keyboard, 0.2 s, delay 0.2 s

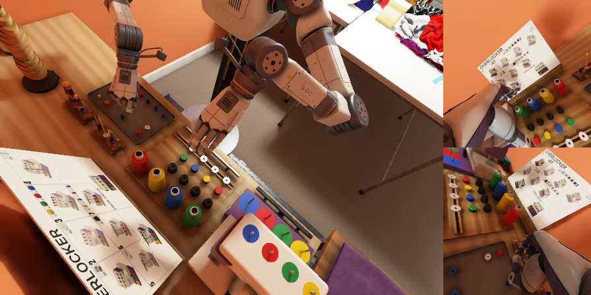R -169 674 524, 0 100 0, -4 0 -100, 7, tips 17 31 106, 18 61 108, 6 44 68, -10 41 60, -21 41 54. L 75 477 321, 0 100 0, 67 0 75, 96, tips 15 12 123, 21 -106 124, 4 -106 125, -13 -107 122, -28 -104 102. Base. Camera 1550, 19 85 50, 98 -22 0

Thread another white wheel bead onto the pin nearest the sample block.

R> a35 r19 s20 x3
